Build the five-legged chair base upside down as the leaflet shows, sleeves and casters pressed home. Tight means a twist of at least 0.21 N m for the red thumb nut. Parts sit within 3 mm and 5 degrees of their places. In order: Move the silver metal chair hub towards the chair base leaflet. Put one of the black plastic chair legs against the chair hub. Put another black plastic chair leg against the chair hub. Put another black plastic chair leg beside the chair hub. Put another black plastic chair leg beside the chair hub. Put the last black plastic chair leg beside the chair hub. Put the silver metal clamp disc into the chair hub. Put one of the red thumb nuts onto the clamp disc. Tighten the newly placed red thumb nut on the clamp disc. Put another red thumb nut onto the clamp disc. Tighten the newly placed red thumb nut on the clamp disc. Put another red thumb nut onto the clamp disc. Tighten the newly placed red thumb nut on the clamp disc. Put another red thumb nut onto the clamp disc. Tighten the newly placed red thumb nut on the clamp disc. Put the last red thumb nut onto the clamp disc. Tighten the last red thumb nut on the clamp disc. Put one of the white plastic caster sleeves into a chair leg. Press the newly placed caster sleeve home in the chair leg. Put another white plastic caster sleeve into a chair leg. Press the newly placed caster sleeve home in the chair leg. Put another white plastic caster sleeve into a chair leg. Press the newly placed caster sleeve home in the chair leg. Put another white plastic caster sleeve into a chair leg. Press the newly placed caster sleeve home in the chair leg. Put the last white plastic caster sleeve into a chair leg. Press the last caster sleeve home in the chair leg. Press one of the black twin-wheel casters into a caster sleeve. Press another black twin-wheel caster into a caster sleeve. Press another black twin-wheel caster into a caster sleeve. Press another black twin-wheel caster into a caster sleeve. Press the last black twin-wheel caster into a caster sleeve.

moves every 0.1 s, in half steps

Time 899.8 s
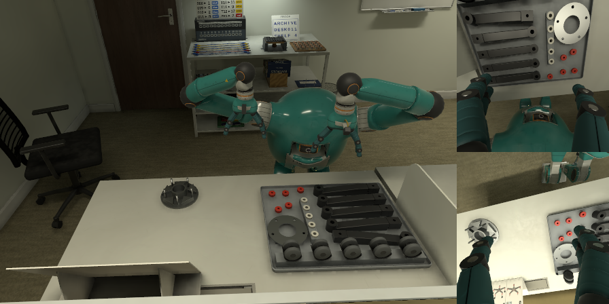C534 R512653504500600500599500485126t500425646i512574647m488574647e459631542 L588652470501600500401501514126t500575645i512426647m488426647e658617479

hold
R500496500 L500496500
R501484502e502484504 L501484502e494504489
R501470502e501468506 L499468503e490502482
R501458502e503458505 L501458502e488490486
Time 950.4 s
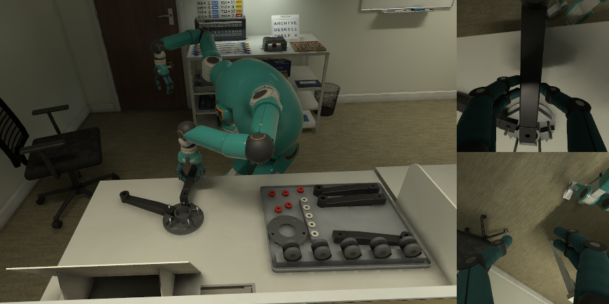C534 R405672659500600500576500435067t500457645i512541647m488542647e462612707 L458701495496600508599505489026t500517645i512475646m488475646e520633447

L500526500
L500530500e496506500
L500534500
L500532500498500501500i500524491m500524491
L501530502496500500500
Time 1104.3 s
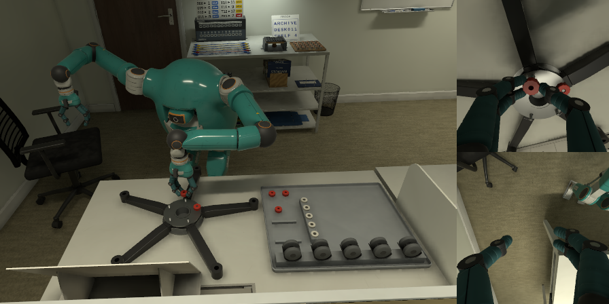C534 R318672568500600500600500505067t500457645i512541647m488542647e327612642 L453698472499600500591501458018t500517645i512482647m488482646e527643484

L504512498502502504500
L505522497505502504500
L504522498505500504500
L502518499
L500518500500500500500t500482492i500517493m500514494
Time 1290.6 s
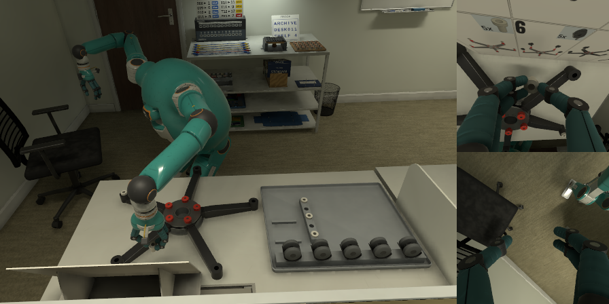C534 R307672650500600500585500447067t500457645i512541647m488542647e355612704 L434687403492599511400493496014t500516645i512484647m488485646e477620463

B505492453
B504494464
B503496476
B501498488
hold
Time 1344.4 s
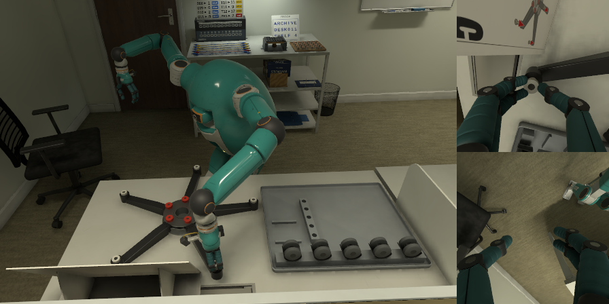C534 R362672631500600500588500453067t500457645i512541647m488542647e407612691 L485704398507600494478507597014t500516645i512484646m488485646e529622453

L508506502497500515500
L507506501498500508500
L502504499
hold
hold
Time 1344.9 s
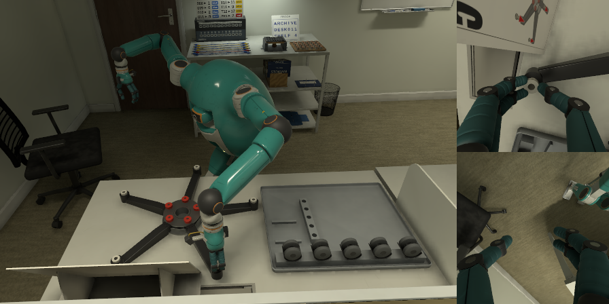C534 R362672631500600500588500453067t500457645i512541647m488542647e407612691 L486705398502600493478507597014t500516645i512484646m488485646e534622454

hold
L502512499
L502520499
L502516499
hold
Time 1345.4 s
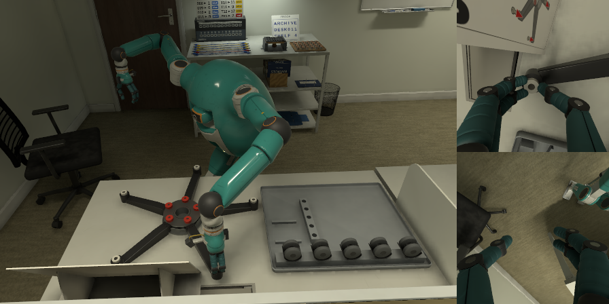C534 R362672631500600500588500453067t500457645i512541647m488542647e407612691 L486707398502600493478507597014t500516645i512484646m488486646e533623453

hold
Lt500486494i500515494m500509497
Lt500495498i500505498m500503499
Lt500501500i500499500m500499500
Lt500502500i500498500m500498500
Lt500503500i500497500m500497500
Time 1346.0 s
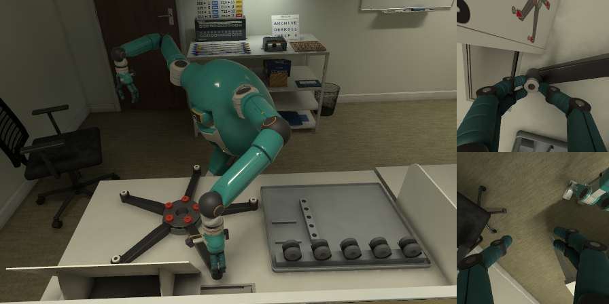C534 R362672631500600500588500453067t500457645i512541647m488542647e407612691 L486707398502600493478507597018t500518645i512482647m488484646e533623453

Lt500504500i500496500m500496500
Lt500505500i500495500m500494500
Lt500506501
L498500501t500505501i500498500
Lt500502501
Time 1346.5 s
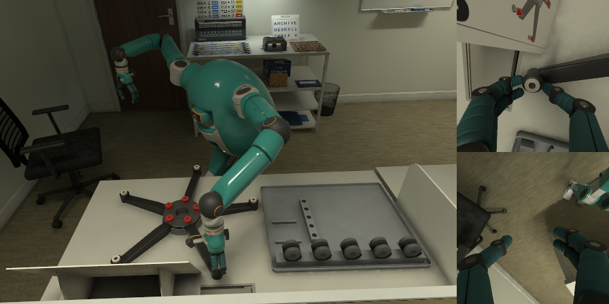C534 R362672631500600500588500453067t500457645i512541647m488542647e407612691 L486708398502600493478507597030t500525645i512477647m488478646e533623453

hold
Lt500499500
L500498500
L500496500
L500494500
L500484500
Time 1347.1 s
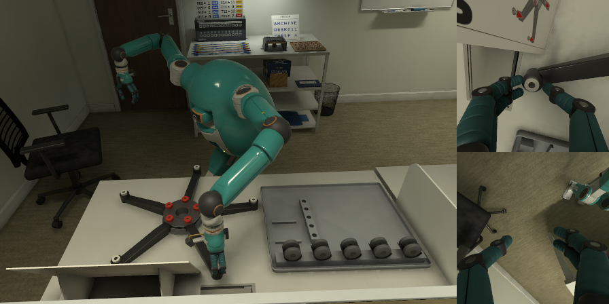C534 R362672631500600500588500453067t500457645i512541647m488542647e407612691 L486706398502600493478507597030t500525646i512477647m488477646e533623453

L502476495
L505480475e485496497
L507492458e471504493
L506506469
L503516489
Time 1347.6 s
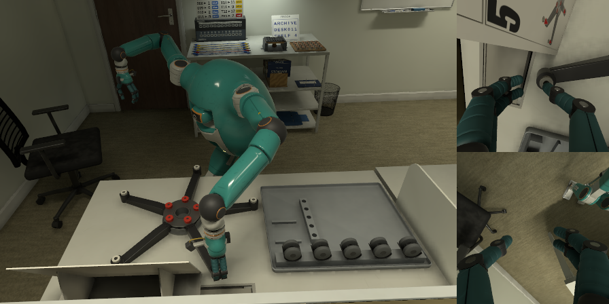C534 R362672631500600500588500453067t500457645i512541647m488542647e407612691 L488704392502600493478507597030t500524646i512477647m488477646e530623453

L500522500500500500500
L500524504
L501524502
L504520498
L503504496t500505503
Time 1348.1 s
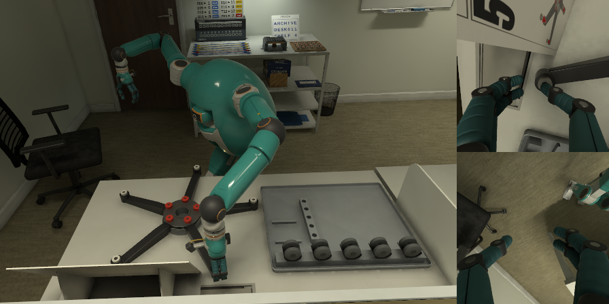C534 R362672632500600500588500453067t500457645i512541647m488542647e407612691 L487705393501600494478506597027t500521644i512477647m488477646e529624452

L502484495
L501464497t500505502
L500452500t500501500
L501468502t500499499
hold
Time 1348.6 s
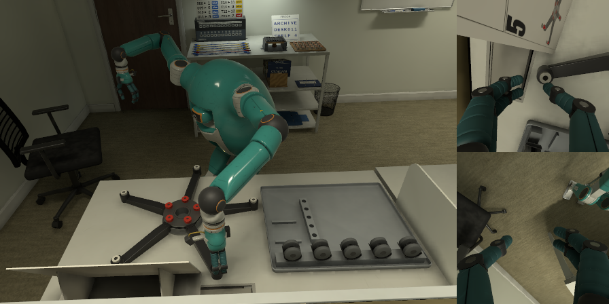C534 R362672631500600500588500453067t500457645i512541647m488542647e407612691 L488697392502600493478507597031t500525646i512477647m488477646e531621453

hold
hold
hold
L505498502500490500500t500508500i500492500m500491500
L513498502501480502500t500513500i500487500m500487500
L521496505501472502500
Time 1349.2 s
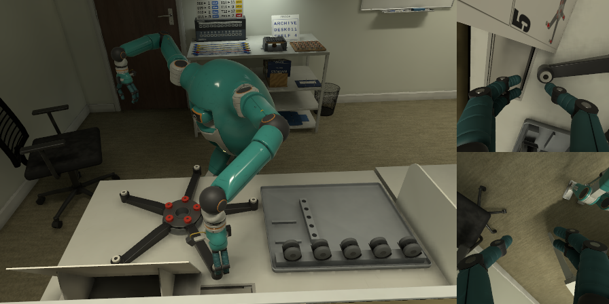C534 R362672631500600500588500453067t500457645i512541647m488542647e407612691 L489697392502600493470507595043t500531646i512471647m488471646e532621454

L524494507501466502500m500493500
L526494506499464503500
L524494507499464503500
L526494506501462502500
L526494506501462502500
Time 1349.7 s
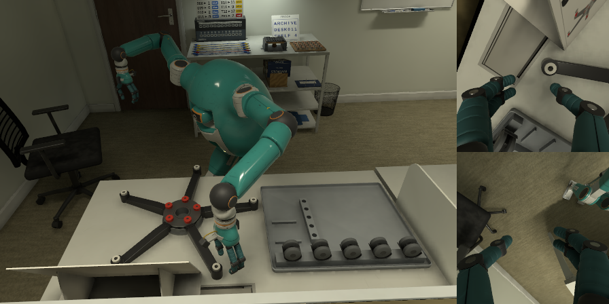C534 R362672631500600500588500453067t500457645i512541647m488542647e407612691 L496695394502600494440506580056t500537645i512464647m488464646e538619455

L526494506501464502500
L524494507500464500500
L524494507500462500500
L526494506499462503500
L526494506499462503500
